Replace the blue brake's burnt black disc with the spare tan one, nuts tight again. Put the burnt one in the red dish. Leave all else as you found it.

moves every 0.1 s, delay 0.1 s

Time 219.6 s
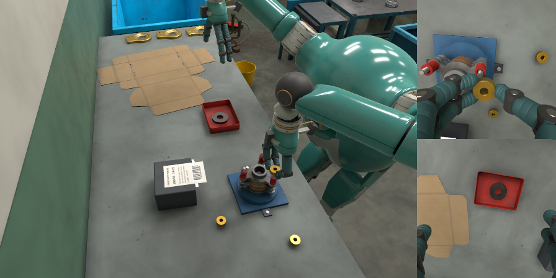C544 R500611469499600499541500409126t500425646i512574647m488574647e516582536 L536643369500600500530500405017t500517644i512483646m488483646e594585323

hold
L500500500
hold
L501500500
L505501501500500502500
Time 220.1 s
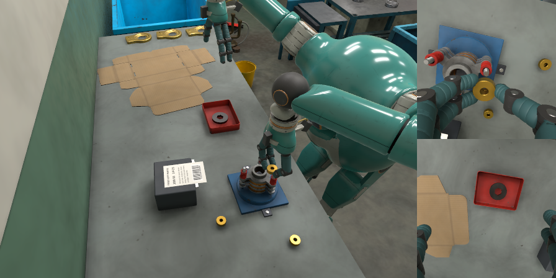C544 R500611469499600499541500409126t500425646i512574647m488574647e516582536 L535643370500600500540500408017t500517644i512483646m488483646e593585323

L508503502500500503500
L506504502500500502500
L503506501
L501507500
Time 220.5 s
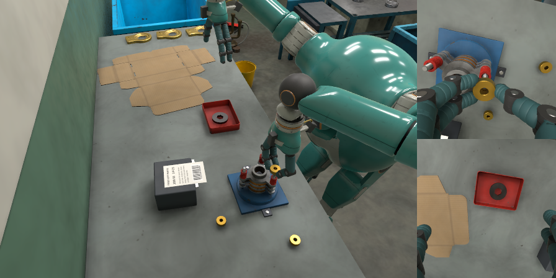C544 R500611469499600499541500409126t500425646i512574647m488574647e516582536 L537645371497600500540501408017t500517644i512483646m488483646e595586322

L500507500
L500507500
L500506500i500513496m500515494
L500504500
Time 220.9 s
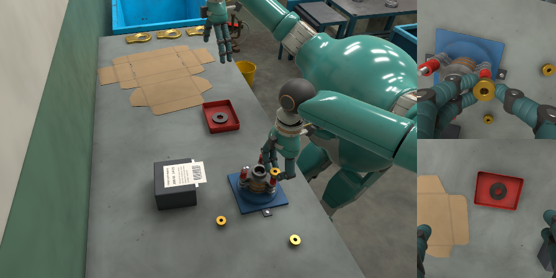C544 R500611469499600499541500409126t500425646i512574647m488574647e516582536 L537648371497600500540501408017t500517644i512483646m488483646e595587322

hold
hold
L500501500500525500500t500480491i500515495m500517493e500501500
L499501500499549499500t500479491m500518493
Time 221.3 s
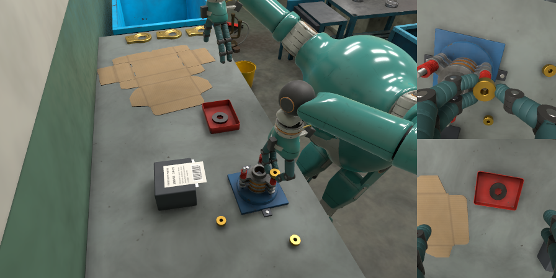C544 R500611469499600499541500409126t500425646i512574647m488574647e516582536 L537649371497600500535501406017t500517645i512483646m488483646e595587322

L499501500499558499500i500515494
L499501501499559499500
L500501501499560499500e497506498
L500501501499560499500
